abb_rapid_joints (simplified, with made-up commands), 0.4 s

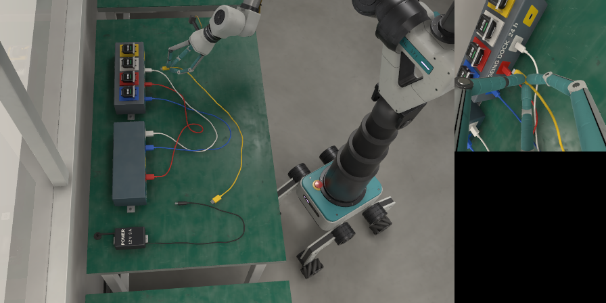R joints 37 93 -81 120 15 -44 -82, 479 -552 80, 55 -27 -79, -71 35 -61, 7, tips 0 -15 198, 5 -3 201, -7 -2 201. Torso joints 423. Base. Camera 941 398 1544, -28 -35 -89, -85 52 6
MoveAbsJ [37.1,93.1,-81.0,120.3,15.0,-44.4,-82.3], v10, fine, tool0;
g_MoveTo 6.5;
Set_thumb [0.0,-15.4,197.9];
Set_index [5.1,-3.0,200.8];
Set_middle [-7.3,-2.3,200.6];
Set_torso [422.6];
Set_base [0.0,0.0,0.0];

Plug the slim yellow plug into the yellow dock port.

MoveAbsJ [34.3,93.3,-83.7,105.4,7.1,-29.3,-75.9], v300, fine, tool0;
g_MoveTo 13.0;
Set_thumb [0.0,-13.9,197.5];
Set_index [-12.0,-6.9,194.3];
Set_middle [9.7,-6.2,194.6];
Set_base [0.0,-0.2,0.0];
